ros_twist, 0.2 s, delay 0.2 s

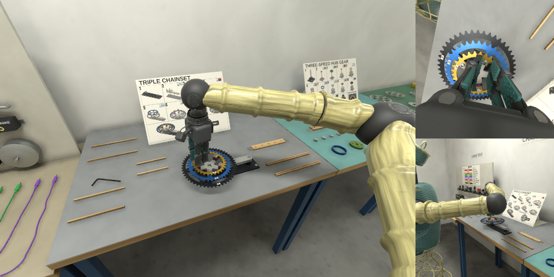R 614 63 953, 0 0 -100, 82 57 0, 20. Base. Camera 138 4 1383, 81 5 -59, 6 -100 0

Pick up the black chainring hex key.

twist: {linear: {x: -0.016, y: 0.103, z: -0.001}, angular: {x: 0.00, y: 0.00, z: 1.62}}
gripper: {position: 0.020}
cmd_vel: {linear: {x: 0.000, y: 0.000}, angular: {z: 0.00}}
